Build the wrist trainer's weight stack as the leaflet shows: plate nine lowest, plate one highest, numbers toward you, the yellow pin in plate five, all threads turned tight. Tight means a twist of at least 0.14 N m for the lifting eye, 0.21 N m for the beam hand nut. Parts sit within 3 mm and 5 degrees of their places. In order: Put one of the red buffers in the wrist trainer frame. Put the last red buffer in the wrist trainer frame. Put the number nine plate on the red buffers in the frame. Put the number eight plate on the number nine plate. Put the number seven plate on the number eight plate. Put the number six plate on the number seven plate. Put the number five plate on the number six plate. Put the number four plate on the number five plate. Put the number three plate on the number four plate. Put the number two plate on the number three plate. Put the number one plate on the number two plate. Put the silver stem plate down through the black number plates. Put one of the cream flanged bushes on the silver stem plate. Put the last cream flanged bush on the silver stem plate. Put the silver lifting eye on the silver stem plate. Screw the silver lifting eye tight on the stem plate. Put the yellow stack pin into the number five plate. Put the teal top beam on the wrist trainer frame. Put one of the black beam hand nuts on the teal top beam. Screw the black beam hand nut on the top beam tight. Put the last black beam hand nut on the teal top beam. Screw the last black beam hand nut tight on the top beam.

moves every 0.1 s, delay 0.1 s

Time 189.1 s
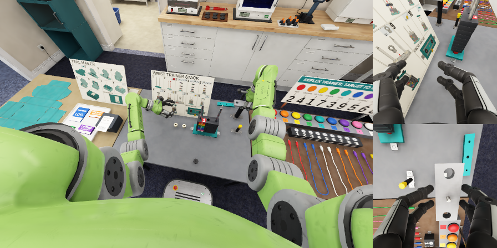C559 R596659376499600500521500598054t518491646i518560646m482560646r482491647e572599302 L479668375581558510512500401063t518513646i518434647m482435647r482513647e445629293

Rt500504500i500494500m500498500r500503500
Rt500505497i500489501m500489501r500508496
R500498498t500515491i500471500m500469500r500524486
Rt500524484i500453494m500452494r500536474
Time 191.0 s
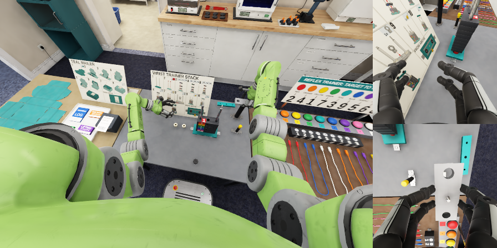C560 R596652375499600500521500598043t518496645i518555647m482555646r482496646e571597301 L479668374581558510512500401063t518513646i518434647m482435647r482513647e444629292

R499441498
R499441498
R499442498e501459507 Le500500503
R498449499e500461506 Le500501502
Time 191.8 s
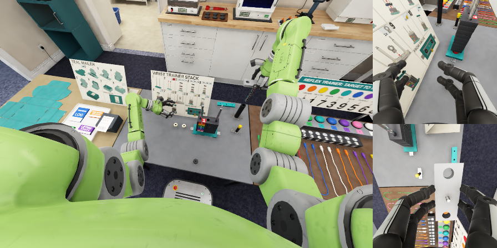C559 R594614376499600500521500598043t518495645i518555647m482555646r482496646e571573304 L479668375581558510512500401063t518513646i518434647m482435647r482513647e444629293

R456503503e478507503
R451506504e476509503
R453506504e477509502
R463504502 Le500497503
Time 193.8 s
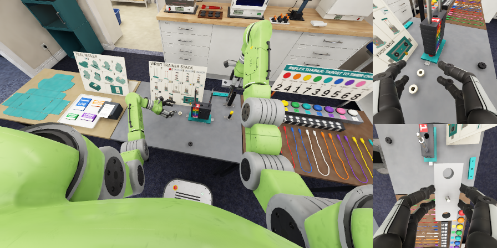C559 R566618381499600501521500598043t518495645i518554647m482554647r482495646e557578310 L479667377581558510512501401063t518513646i518434647m482435647r482513647e444629297

B515469500
B513470500
B507481499
hold
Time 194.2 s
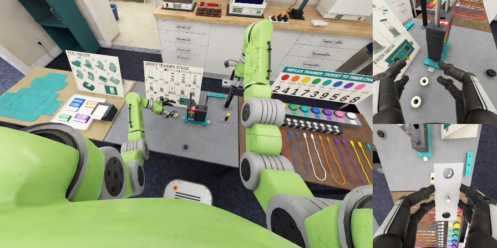C560 R567619379499600499521501598043t518495645i518554647m482555647r482495646e559578303 L480669374581558509512499401063t518513646i518434647m482435647r482513647e445629291

hold
hold
hold
hold
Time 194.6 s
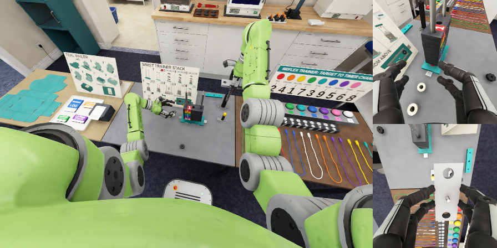C559 R566618379500600500521500598043t518495645i518554647m482554647r482495646e558578306 L478668375581557510512500401063t518513646i518434647m482435647r482513647e445629293

Rt500522486i500453492m500452491r500536474
hold
hold
hold
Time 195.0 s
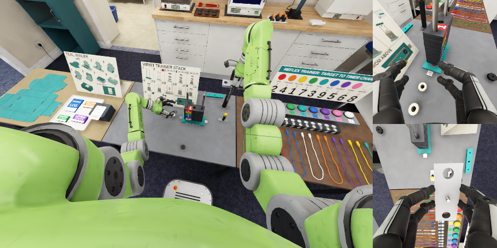C560 R567619379499600500521500598043t518495645i518554647m482554647r482495646e557578305 L479668374581558509512500401063t518513646i518434647m482435647r482513647e444629292

hold
R489494498501500500500
R482492497
R471488495502500501500
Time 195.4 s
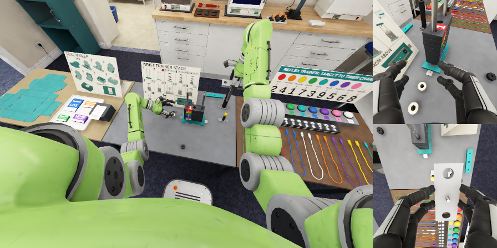C559 R566618379499600500521500598043t518495645i518554647m482554647r482495646e558578305 L479668375581557510512500401063t518513646i518434647m482435647r482513647e445629293

R462485494503500502500e483493496 Le500500502
R450483494503499502500e478492497
R442482493502499502500e475493498
R439482493502499501500e472495500
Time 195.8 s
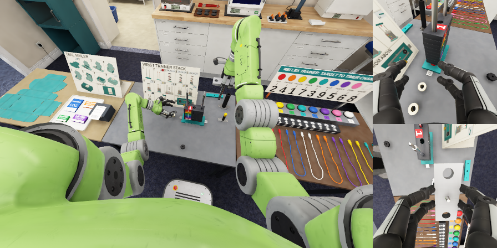C559 R550614378497600502521498598043t518495645i518554647m482554647r482495646e550577303 L479668375581558510512500401063t518513646i518434647m482435647r482513647e444630293

R440483493e472494499
R445487490502500500500e473496499
R453490486501500499500t500522488m500453492e476496496
R464493482499500498500e481495493 Le500499502
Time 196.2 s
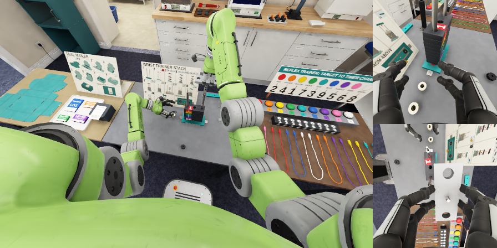C559 R526609376497600504520497598043t518495645i518554647m482554647r482495646e539575302 L479668375581557510512500401063t518513646i518434647m482435647r482513647e445629293

R474496481498500498500e485495495
R484504485498500498500e491501496
R492509490499500499500e495506499
R498512495e498509499
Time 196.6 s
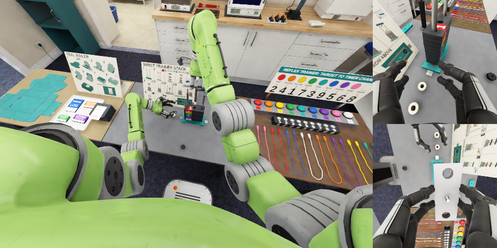C559 R513610370500600501520499598044t518495646i518554647m482554647r482495646e533574299 L479669375581557510512500401063t518513646i518434647m482435647r482513647e445630293

R500511497e500509499
R501505498
hold
hold
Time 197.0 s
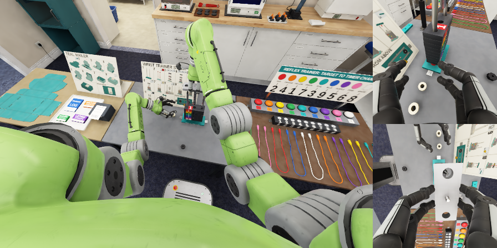C559 R512615369500600500520500598044t518495646i518554647m482554647r482495646e532577298 L479668375581558510512500401063t518513646i518434647m482435647r482513647e445630293

hold
hold
hold
R502497498
R503497498
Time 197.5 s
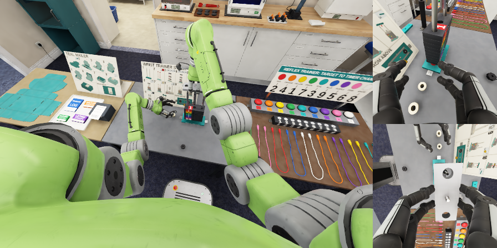C559 R512614369500600500520500598044t518495646i518554647m482554647r482495646e532577298 L479668375581557510512500401063t518513646i518434647m482435647r482513647e445630293

hold
Rt500522487i500454492r500536475
hold
hold
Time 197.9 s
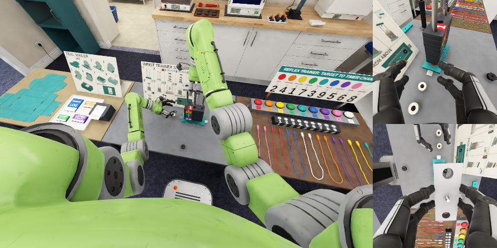C559 R513615369500600500520500598044t518495646i518554647m482554647r482495646e532577298 L479668375581557510512500401063t518513646i518434647m482435647r482513647e445630293

R503500499501501500500
R504504500501502501500
R504507499
R502508498
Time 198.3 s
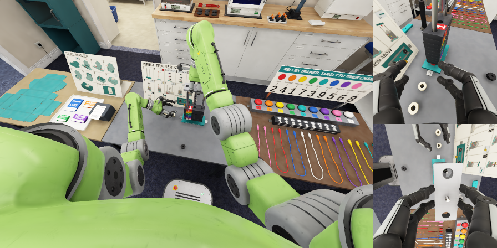C559 R514617370499600500522500598043t518494646i518554647m482554647r482495646e533580299 L479668375581557510512500401063t518513646i518434647m482435647r482513647e445630293

R501507498e500505500
R500505498e500502500
Re500500501
hold
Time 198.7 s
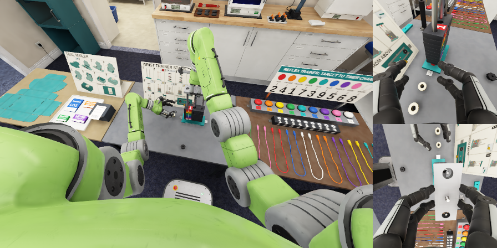C559 R514621370499600500522500598043t518494646i518554647m482554647r482495646e533582298 L479668375581557510512500401063t518513646i518434647m482435647r482513647e445630293

hold
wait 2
R501499498
R501501498
R501502498
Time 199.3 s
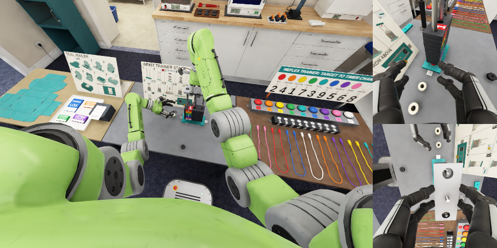C559 R514621370499600500522500598043t518494646i518554647m482554647r482495646e533582298 L479668375581557510512500401063t518513646i518434647m482435647r482513647e445630293

R501501498
R501501498
R501501498
R501501498
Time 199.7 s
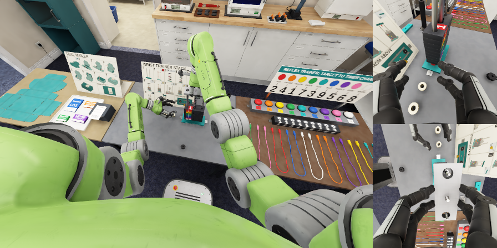C559 R514624370499600500522500598043t518494646i518554647m482554647r482495646e533584298 L479668375581557510512500401063t518513646i518434647m482435647r482513647e445630293

R501502498
R501502498
R501502498
R501501498t500521488i500455492m500455492
